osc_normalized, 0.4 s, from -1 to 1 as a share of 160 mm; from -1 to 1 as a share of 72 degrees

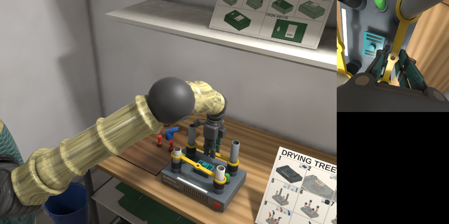R 751 -501 133, 1 0 -100, 100 -2 1, 24. Camera -209 -933 988, 70 47 -54, 56 -83 0

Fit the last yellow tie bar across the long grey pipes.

[-0.001, -0.003, -0.017, -0.002, 0.001, 0.000, 0.67]
